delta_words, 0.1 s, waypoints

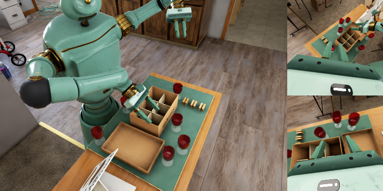R 12 608 504, 64 69 -34, -47 0 -88, 66. L 160 414 822, 7 64 -76, -100 0 -9, 20. Base. Camera 759, -3 70 71, 100 4 0

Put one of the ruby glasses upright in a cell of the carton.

R right 13 down 5 near 49 tipnear 1 ccw 2 tipright 2 L right 0 tipaway 0 B500500500
